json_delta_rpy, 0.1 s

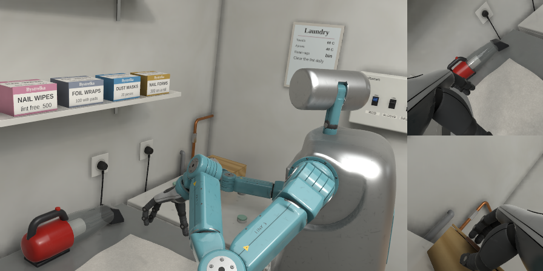R 612 -451 83, 56 -56 -61, 44 -42 79, 30, tips 15 24 125, 21 69 126, 4 69 125. L 401 280 206, -1 -1 -100, -100 0 1, 96, tips 15 12 123, 21 -106 124, 4 -106 125. Base. Camera -49 1088 744, 40 -87 -28, -90 -43 9

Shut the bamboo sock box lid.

{"right": {"position": {"x": -1.4, "y": 1.3, "z": 0.2}, "grip": 0.34, "thumb": {"thumb_x": 0.0, "thumb_y": -2.6, "thumb_z": 0.3}, "index": {"index_x": 0.0, "index_y": 2.6, "index_z": 0.6}, "middle": {"middle_x": 0.0, "middle_y": 2.4, "middle_z": 0.0}}}
